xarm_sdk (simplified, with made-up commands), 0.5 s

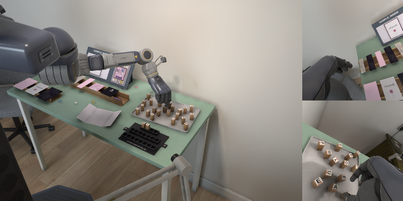R 491 -431 75, 0 0 -100, -49 -87 0, 15, tips 15 26 125, 15 68 125, 7 44 74, -10 40 66, -22 39 60. L 455 330 321, 0 0 -100, -100 0 0, 96, tips 15 12 123, 21 -106 124, 4 -106 125, -13 -107 122, -28 -104 102. Base. Camera -504 -684 801, 78 25 -57, 30 -95 0
right.set_servo_cartesian([491.4, -431.0, 74.8, -180.0, 0.1, -29.2])
right.set_gripper_position(132)
right.move_thumb(15.2, 25.8, 124.5)
right.move_index(15.5, 67.7, 125.1)
right.move_middle(6.6, 43.7, 74.4)
right.move_ring(-9.8, 40.0, 66.0)
right.move_little(-21.6, 38.8, 59.6)
left.set_servo_cartesian([454.8, 329.9, 321.2, 179.9, -0.1, -90.0])
left.set_gripper_position(850)
left.move_thumb(15.1, 12.0, 123.1)
left.move_index(21.1, -105.7, 124.2)
left.move_middle(4.0, -106.2, 125.3)
left.move_ring(-12.5, -106.9, 121.5)
left.move_little(-28.1, -104.4, 102.2)
base.move(0.0, 0.0, 0.0)

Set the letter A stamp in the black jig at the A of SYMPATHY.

right.set_servo_cartesian([515.0, -438.1, 62.4, -180.2, -0.2, -15.6])
right.set_gripper_position(130)
right.move_thumb(15.2, 25.6, 124.5)
right.move_index(15.4, 67.5, 125.0)
right.move_middle(6.5, 43.9, 74.5)
right.move_ring(-9.9, 40.0, 66.2)
right.move_little(-21.2, 38.6, 58.8)
left.set_servo_cartesian([454.7, 329.7, 321.3, 179.9, -0.1, -90.0])
